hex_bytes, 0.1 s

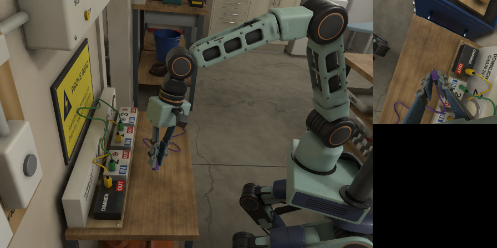R -32 540 602, -15 98 -15, -76 -21 -61, 15. Base. Camera 645, 5 57 82, 100 -10 0

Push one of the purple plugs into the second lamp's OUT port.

78A8067FC81375C770FFA800800800
